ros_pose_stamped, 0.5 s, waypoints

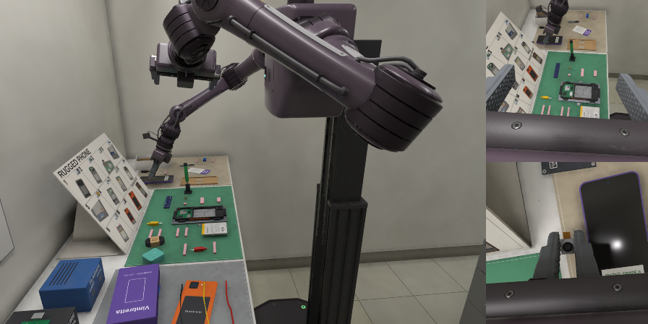R 573 -368 58, 44 8 -89, -7 -99 -13, 14. L 352 172 494, 15 -88 -45, -99 -11 -13, 110. Base. Camera 275 907 562, -7 -94 -34, -100 7 0
right_pose: {position: {x: 0.5734, y: -0.3677, z: 0.0578}, orientation: {x: -0.972, y: 0.048, z: -0.225, w: 0.055}}
right_gripper: {position: 0.0144}
left_pose: {position: {x: 0.3520, y: 0.1725, z: 0.4941}, orientation: {x: 0.611, y: -0.594, z: 0.425, w: 0.307}}
left_gripper: {position: 0.1100}
base: {forward: 0.0000, left: 0.0000, turn_left: 0.000}

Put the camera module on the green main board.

right_pose: {position: {x: 0.5665, y: -0.3744, z: 0.0613}, orientation: {x: -0.957, y: 0.224, z: -0.169, w: 0.073}}
right_gripper: {position: 0.0131}
left_pose: {position: {x: 0.3522, y: 0.1730, z: 0.4939}, orientation: {x: 0.610, y: -0.594, z: 0.425, w: 0.307}}
base: {forward: 0.0002, left: 0.0000, turn_left: 0.001}
